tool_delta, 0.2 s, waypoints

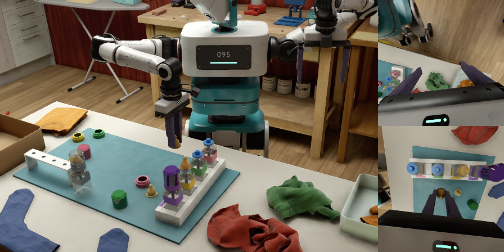R -82 742 1259, 0 100 1, -55 0 -83, 27. L 416 586 1372, 0 100 0, 99 0 -12, 128. Base. Camera 916, -2 48 88, 100 5 0

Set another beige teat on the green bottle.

R568476498500500476497 L501500500500500500500 B500500500
